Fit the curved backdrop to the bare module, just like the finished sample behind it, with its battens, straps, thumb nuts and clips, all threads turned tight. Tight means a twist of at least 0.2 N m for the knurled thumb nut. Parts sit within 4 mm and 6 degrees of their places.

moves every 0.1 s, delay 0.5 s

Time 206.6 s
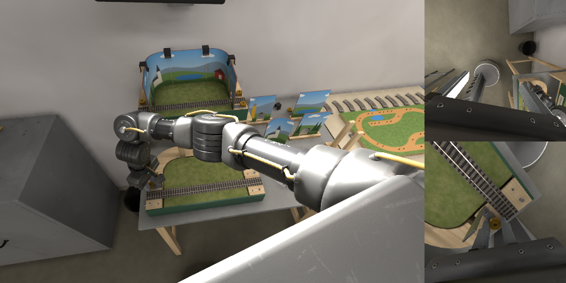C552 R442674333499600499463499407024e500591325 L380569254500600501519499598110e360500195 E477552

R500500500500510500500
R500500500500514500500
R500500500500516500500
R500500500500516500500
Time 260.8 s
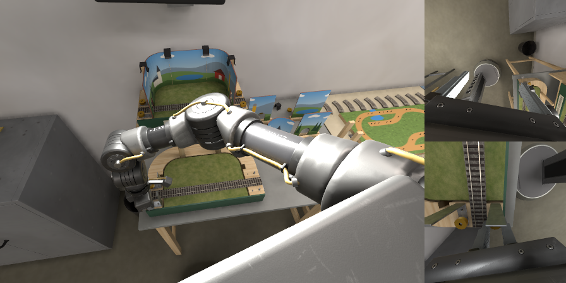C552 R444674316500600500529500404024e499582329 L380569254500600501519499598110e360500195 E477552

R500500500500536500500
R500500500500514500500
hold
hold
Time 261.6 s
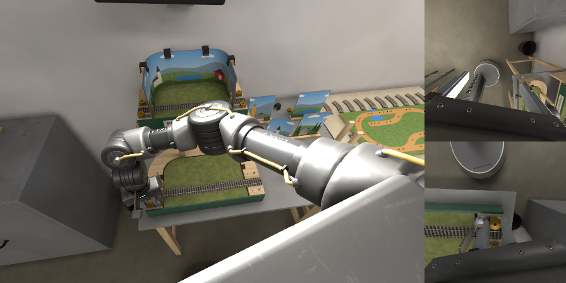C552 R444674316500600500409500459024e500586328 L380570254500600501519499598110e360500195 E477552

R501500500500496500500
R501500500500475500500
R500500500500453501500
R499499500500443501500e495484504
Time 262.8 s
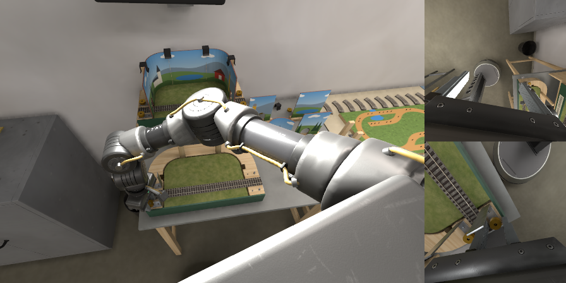C552 R445674316500600500495500400031e498580329 L380570254500600501519499598110e360500195 E477552

R501500500500440500500e500501500
R500499500500441500500e501501500
R500500500500440500500e500501500
R500500500500440500500e501500500
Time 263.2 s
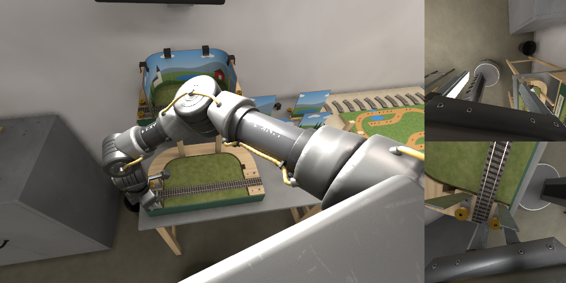C552 R444674316500600500574500433031e494572329 L380569254500600501519499598110e360500195 E477552

R500500500500440500500e498498499
R500500500500440501500e501499501
R500500500500439501500e501501501
R501500500500440500500e501500500
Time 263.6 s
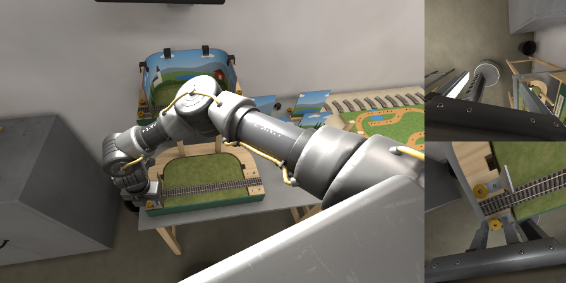C552 R445674316500600500599500513031e495573329 L380569254500600501519499598110e360500195 E477552

R501500500500440500500e500499500
R500500500500440500500e501500500
R500500500500439500500e501501500
R500499500500440500500e500500500
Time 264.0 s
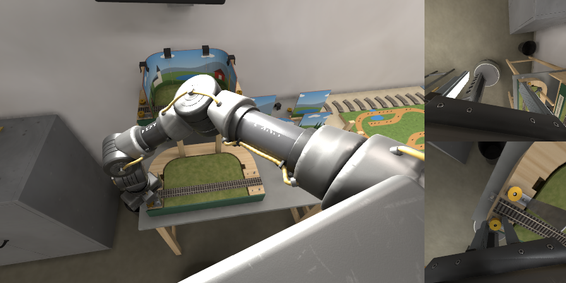C552 R445674316500600500554500584031e495572329 L380569254500600501519499598110e360500195 E477552

R500500500500444500469e501500500
R500500500500464500500
hold
hold
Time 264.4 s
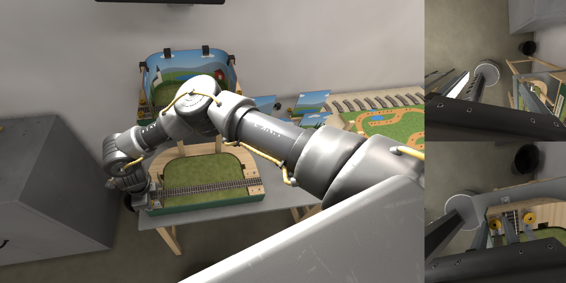C552 R445674316500600500470500595031e495572329 L380569254500600501519499598110e360500195 E477552

R500500501500504500500
R500500500500523500500
R500500500500544500500
R500500500500556500500
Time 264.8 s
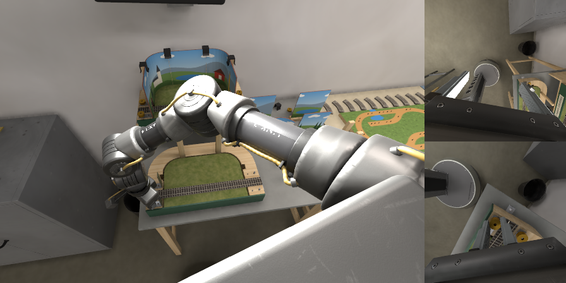C552 R445674316500600500419500558023e494572329 L380569254500600501519499598110e360500195 E477552

R500500501500558500500
R500500501500559500500
R500500501500557500500
R500500501500557500500e504509499
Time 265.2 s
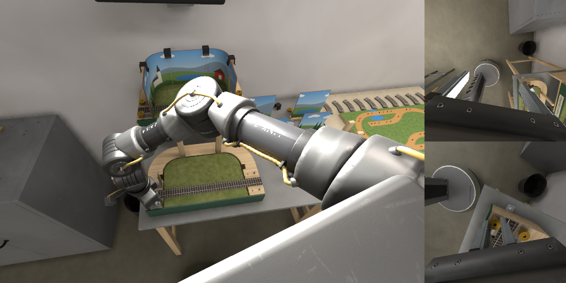C552 R445674316500600500433500574023e495573329 L380569254500600501519499598110e360500195 E477552

R500500501500558500500e501502500
R500500501500557500500e500501500
R500500501500557500500e499501500
R500500501500558500500e499499500
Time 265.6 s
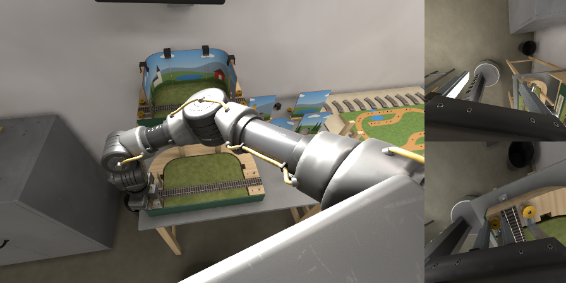C552 R445674316500600500510500599023e498580329 L380569254500600501519499598110e360500195 E477552

R500500501500556499500e499500499
R500500501500546499500
R500500501500536500500e499499500
R500500501500530500500
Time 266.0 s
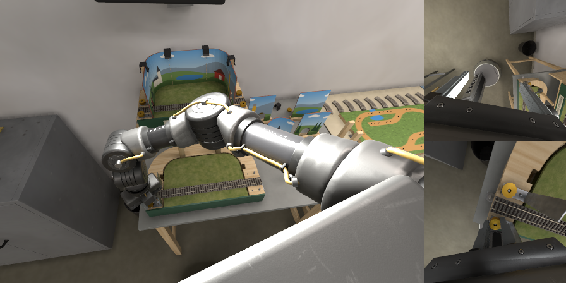C552 R445674316500600500580500560023e499582329 L380569254500600501519499598110e360500195 E477552

R500500501500528500500e498498500
R500500501500529500500e499497501
R500500501500529500500
R500500501500530500500
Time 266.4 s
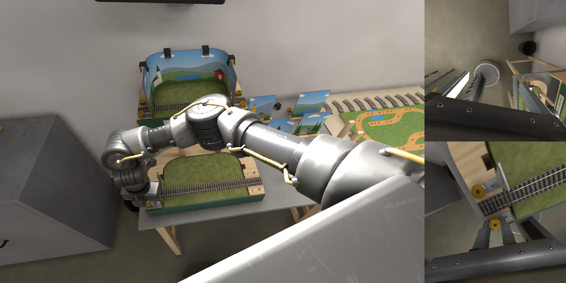C552 R445674316500600500600500491023e499583329 L380569254500600501519499598110e360500195 E477552

R500500500500490500500
hold
hold
hold
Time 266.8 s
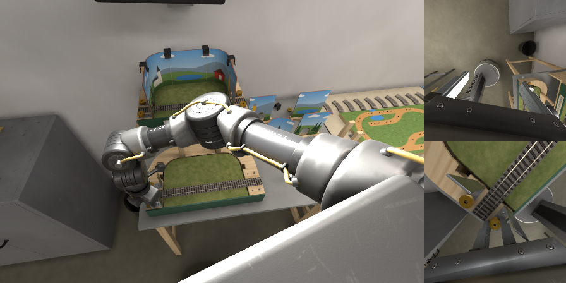C552 R445674316500600500588500452023e499582329 L380569254500600501519499598110e360500195 E477552

hold
R500500500500499500510
hold
hold
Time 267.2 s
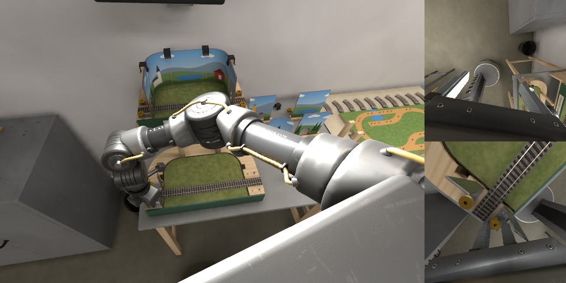C552 R444674316500600500589500455023e499582329 L380569254500600501519499598110e360500195 E477552

hold
hold
hold
hold
hold
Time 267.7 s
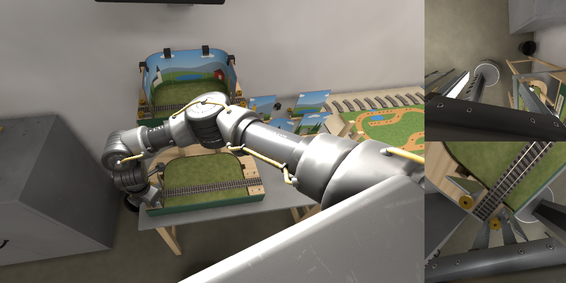C552 R445674316500600500590500455032e499582329 L380569254500600501519499598110e360500195 E477552

R500493500
R500485500e499487505
R500473500e498473509
R500463500e496463510
R500456500e497456510
R502457500500501500500e499457509
R506464502500506500500e503464509
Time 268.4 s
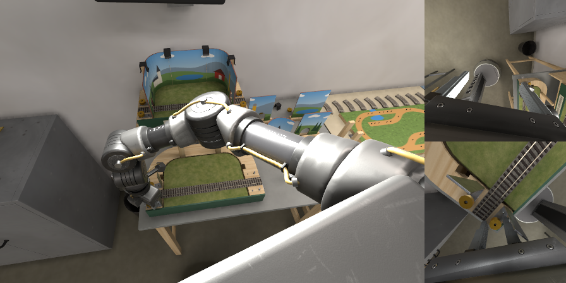C552 R445673316500600500590500456033e499581329 L380569254500600501519499598110e360500195 E477552

R512473504499512500500e509471511
R522488507499522500500e516480514
R531501511500532500500e524493517
R539510513500540499500
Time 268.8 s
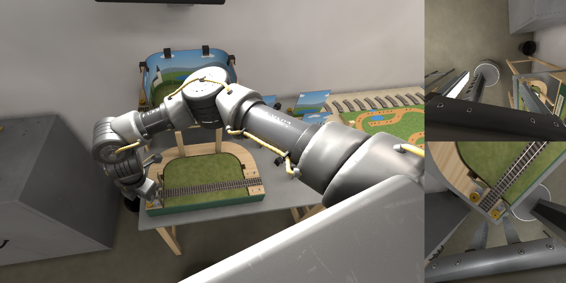C552 R444659316499600500590500456033e498567333 L380569254500600501519499598110e360500195 E477552

R543514515499544500500e537511521
R544517515499546500500e538511519
R544516515500547500500e540512517
R544517514500546499500e542515515
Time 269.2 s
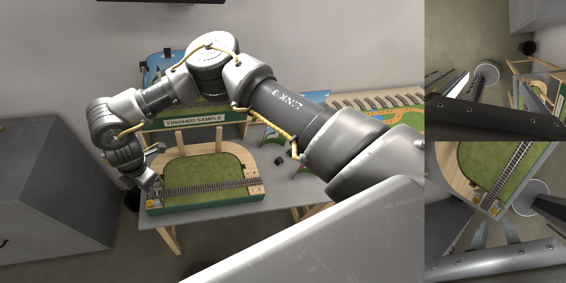C552 R449647317499600500580501440033e502554338 L380569254500600501519499598110e360500195 E477552

R541516513500543499500
R535514512500538500500
R529511510500531500500
R521508507500522500500
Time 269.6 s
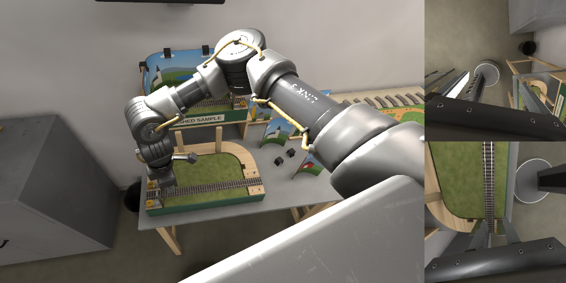C552 R466653323499600500531500405033e516558347 L380569254500600501519499598110e360500195 E477552

R513505504500514500500
R506503502500508500500
R502501501
hold
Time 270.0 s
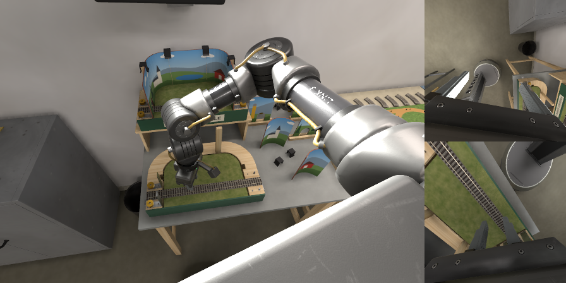C552 R483660329500600500470500405033e533564352 L380569254500600501519499598110e360500195 E477552

hold
B501500499
B510500490
B524499476
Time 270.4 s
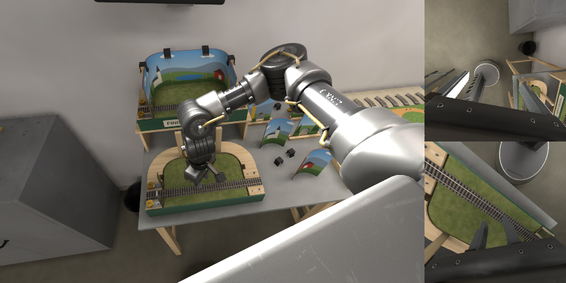C552 R489662332500600500448500415033e540567353 L380569254500600501519499598110e360500195 E477552

R500501503 B535499462
R500504507 L498502511 B536499461
B526499472
hold
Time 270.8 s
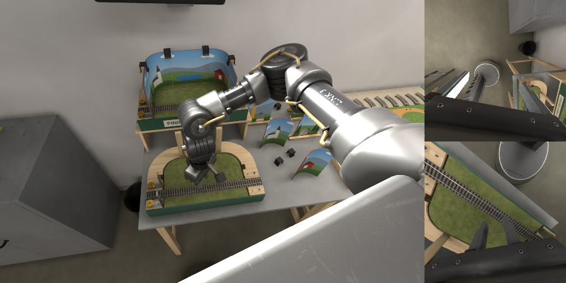C552 R490662332500600500447500415033e540567354 L380569254500600501519499598110e360500195 E477552

R502496492 L504497488
L506497479
hold
hold
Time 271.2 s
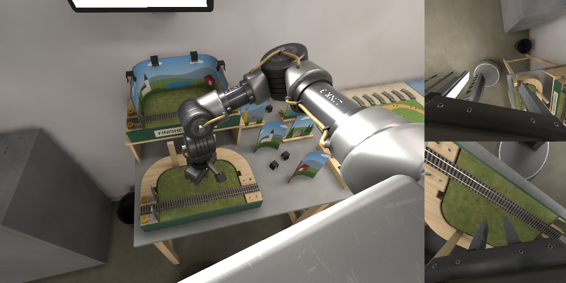C552 R490662332500600500447500415033e541567354 L381570254500600501519499598110e360500195 E477552

hold
R498506511
hold
hold
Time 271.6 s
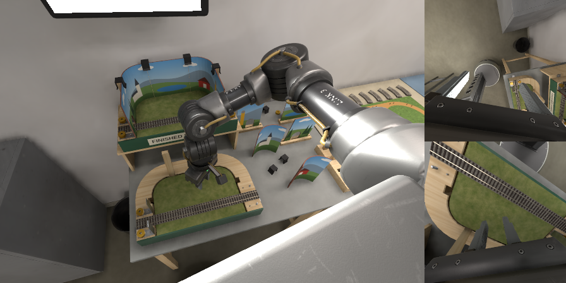C553 R491663328500600499447499415033e542567348 L382570250500600500519500598110e362500188 E477552

hold
R504489495501501500500
R505484502500502500500
R509478513500504500500e512479505
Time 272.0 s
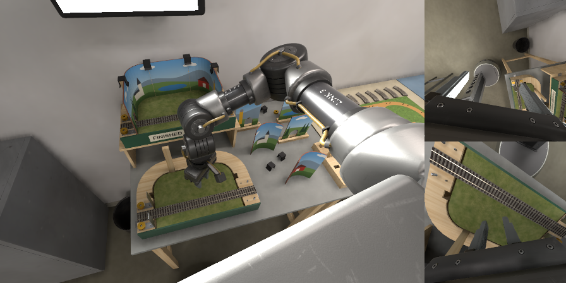C552 R489662332500600501447500415033e540568354 L380569254500600501519499598110e359500196 E477552

R516475520500507500487e521468507
R529477528500511500500e533470506
R540482533500515500500e547479504
R546486538500518501500e553487501 L502499497
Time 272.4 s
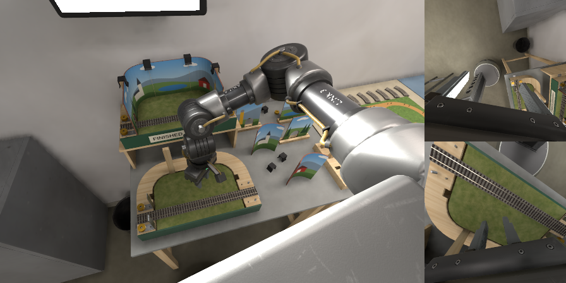C552 R490661333500600501447500415033e540567355 L380569254500600501519499598110e360500196 E477552

R548489542500519500500e554490497
R548490545500519500500e549490496
R548492546500519500500e546491492
R548491545500519500500e542492491
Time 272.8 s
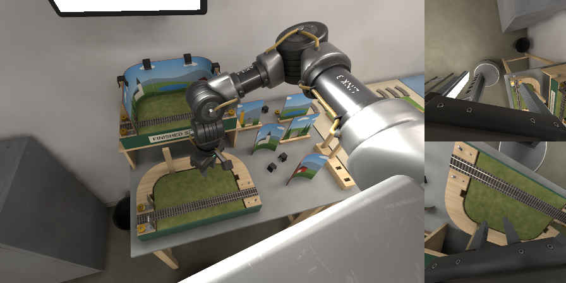C552 R497652338500600501439500421032e549556355 L381570254500600500519500598110e360500194 E477552

R548490543500519500500
R548492542500520500500
R549494544501520500500
R546496543501518499500
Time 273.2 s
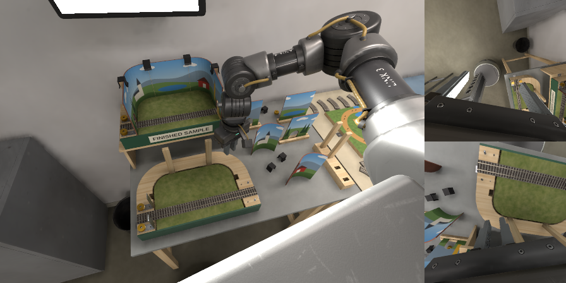C552 R515647357499600501420500440020e570552356 L380570254500600501519499598110e359500195 E477552

R543499541500517499500e507499497
R536507534500515500500e503502500
R528517527501512500500
R522531520501509499500 L500500499
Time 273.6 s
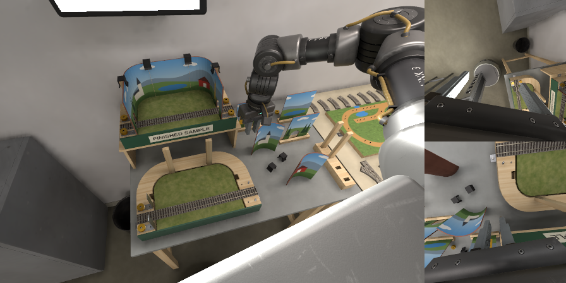C552 R536642376499600500406499465020e587549352 L380569254500600501519499598110e360500195 E477552

R516540516501506500500
R511541512500505500500
R508535509500503500500
R504526505501502500500
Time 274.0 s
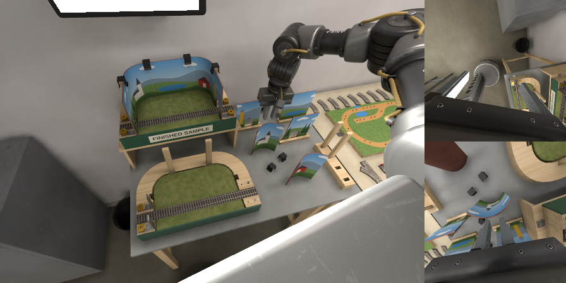C552 R553643393499600500401499489020e591549350 L380570254500600501519499598110e360500195 E477552

R502517502
R500508500
R500502500
hold
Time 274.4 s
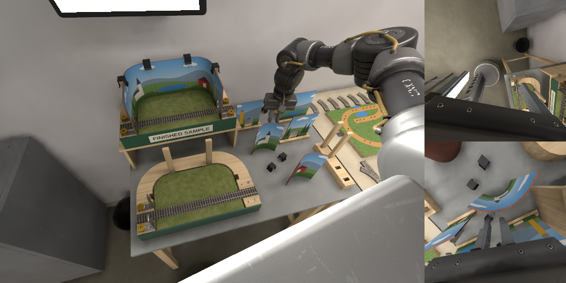C552 R561657400499600500400499500020e587559352 L380569254500600501519499598110e360500195 E477552

hold
hold
hold
R499503502
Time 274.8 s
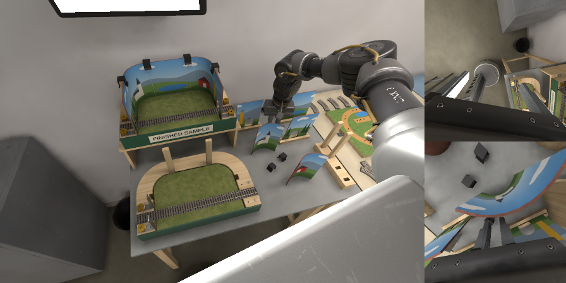C552 R562665402499600501400499502020e584564352 L380570254500600501519499598110e360500195 E477552

R498508504499499500500
R498517504
R499522502
R501521500
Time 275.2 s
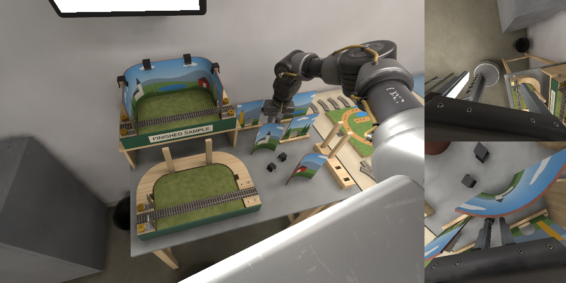C552 R562665402499600501400499502020e584564352 L380570254500600501519499598110e360500195 E477552

R500516500
R500509500
hold
hold
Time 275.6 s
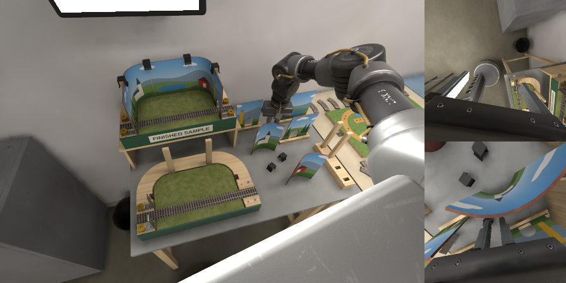C552 R562669403499600500400499501020e580568353 L380569254500600501519499598110e360500195 E477552

R500500500500500500480
hold
hold
hold
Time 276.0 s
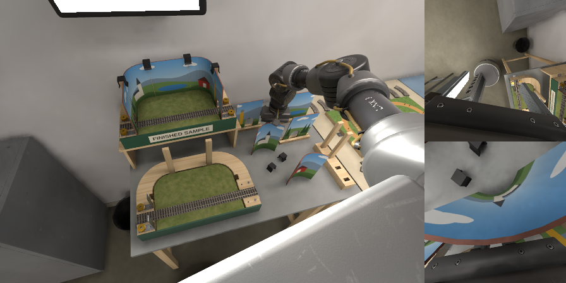C552 R562676403499600500400499501020e576573352 L380569254500600501519499598110e360500195 E477552

R500499499
R500494499
R500486500
R501476500e511479502
